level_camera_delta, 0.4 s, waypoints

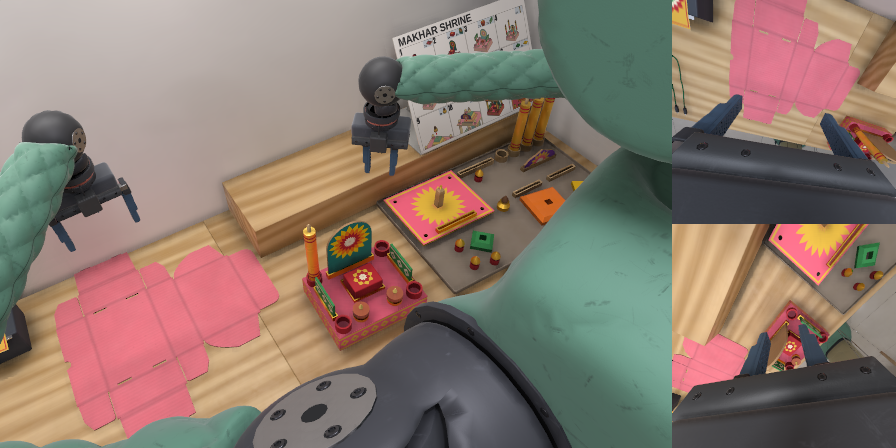R 63 768 855, 0 100 1, 98 0 -19, 41. L -455 725 661, 0 100 0, 83 0 56, 110. Base. Camera 1043, -3 74 67, 100 4 0

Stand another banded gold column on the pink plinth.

R613510595 L501500501500500500500 B500500500
